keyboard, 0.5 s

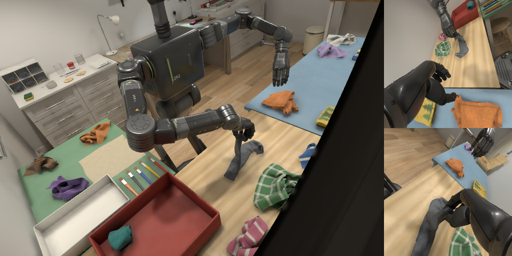R 97 690 716, 0 100 0, 63 0 78, 3, tips 15 41 122, 21 59 125, 4 59 125, -13 54 122, -28 57 109. L 330 616 1014, -2 100 -8, 32 8 94, 44, tips 15 -17 124, 21 -76 126, 4 -77 125, -13 -77 122, -28 -79 109. Base. Camera 1619, -11 64 76, 99 17 0

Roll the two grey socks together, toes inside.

R> d32 f29 w22 e7 x3
